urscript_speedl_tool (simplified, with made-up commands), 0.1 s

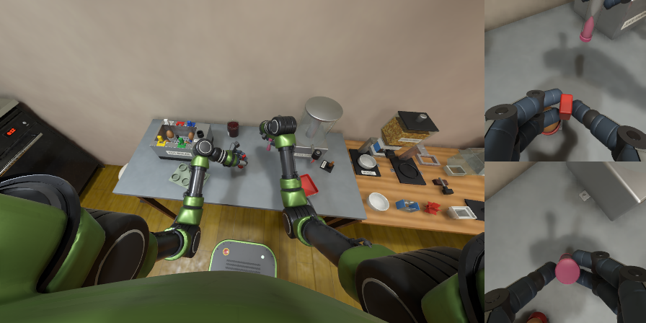R 145 649 536, 22 93 28, 79 0 -62, 15, tips 0 -16 145, 12 16 146, -12 16 146. L 6 691 455, 54 68 49, 67 0 -74, 7, tips 0 13 145, 12 -11 146, -12 -11 147. Base. Camera 808, 0 85 53, 100 0 0

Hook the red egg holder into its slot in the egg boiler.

right: speedl(in_tool([0.000, 0.000, 0.000, 0.00, 0.00, 0.00]), a=5)
right: rq_move(255)
right: set_thumb([0.000, 0.000, 0.000])
right: set_index([0.000, 0.000, 0.000])
right: set_middle([0.000, 0.000, 0.000])
left: speedl(in_tool([0.120, -0.006, -0.111, 0.03, -0.01, -0.04]), a=5)
left: rq_move(255)
left: set_thumb([0.000, 0.000, 0.000])
left: set_index([0.000, 0.000, 0.000])
left: set_middle([0.000, 0.012, -0.007])
set_base([0.000, 0.000, 0.00])
